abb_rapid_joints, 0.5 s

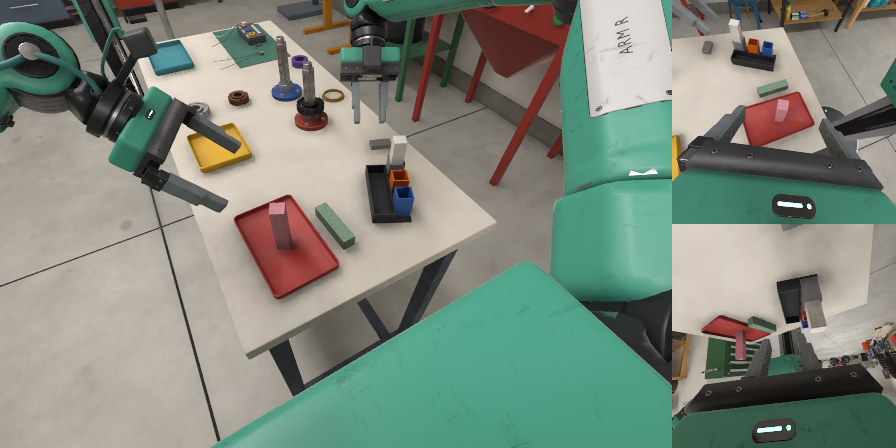R joints -60 140 36 70 153 -105 38, 571 -364 132, -63 33 -70, -45 -89 -1, 38. L joints 104 28 -98 101 -40 56 -57, 490 -65 184, -33 -65 -69, -89 45 0, 110. Torso joints 560. Camera 122 -38 484, 55 -31 -78, -49 -87 0
T_ROB_R: MoveAbsJ [-60.4,140.5,36.4,70.1,153.1,-104.7,38.4], vmax, fine, tool0;
T_ROB_R: g_MoveTo 38.2;
T_ROB_L: MoveAbsJ [104.3,27.7,-97.7,101.3,-40.1,55.7,-57.4], vmax, fine, tool0;
T_ROB_L: g_MoveTo 109.6;
Set_torso [559.5];

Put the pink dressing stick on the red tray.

T_ROB_R: MoveAbsJ [-60.0,140.8,36.6,68.9,153.5,-106.2,38.4], vmax, fine, tool0;
T_ROB_R: g_MoveTo 40.2;
